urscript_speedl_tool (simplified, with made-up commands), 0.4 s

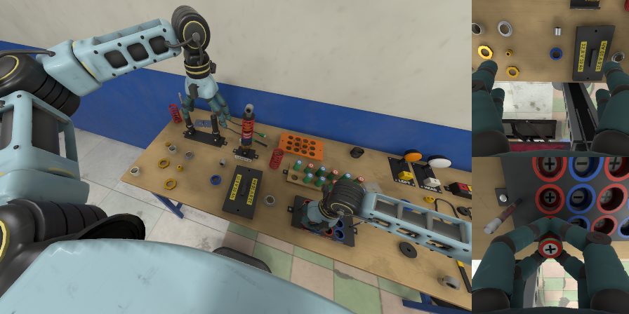R 267 592 141, 0 100 0, 94 0 -33, 0, tips 19 -6 130, 19 6 131, -19 6 131, -19 -6 131. L -93 331 398, 0 100 0, 95 0 -32, 112, tips 19 66 131, 19 -66 131, -19 -66 131, -19 66 131. Base. Camera 1448, 0 81 58, 100 0 0

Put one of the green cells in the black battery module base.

right: speedl(in_tool([0.000, 0.000, -0.017, 0.00, 0.00, 0.00]), a=5)
right: rq_move(222)
right: set_thumb([0.000, -0.026, 0.005])
right: set_index([0.000, 0.040, 0.010])
right: set_middle([0.000, 0.035, 0.010])
right: set_ring([0.000, -0.036, 0.010])
left: speedl(in_tool([0.000, 0.000, 0.000, 0.00, 0.00, 0.00]), a=5)
left: rq_move(0)
left: set_thumb([0.000, 0.000, 0.000])
left: set_index([0.000, 0.000, 0.000])
left: set_middle([0.000, 0.000, 0.000])
left: set_ring([0.000, 0.000, 0.000])
set_base([0.000, 0.000, 0.000])
